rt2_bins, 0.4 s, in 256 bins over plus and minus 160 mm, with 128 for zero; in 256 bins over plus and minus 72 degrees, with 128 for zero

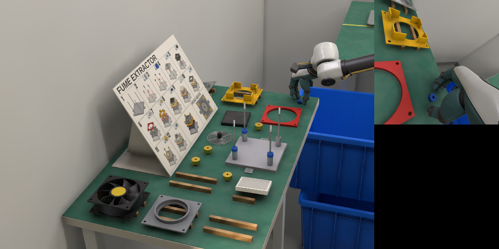R 333 -648 18, 0 0 -100, 50 -87 0, 32, tips 15 23 124, 24 70 125, 6 70 125, -10 40 66, -21 39 60. Base. Camera 483 1024 893, 13 -85 -50, -99 -12 -6

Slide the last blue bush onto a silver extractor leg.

0 128 128 126 128 128 128 173 128 130 128 128 126 128 128 126 128 128 128 128 128 128 128 128 128 128
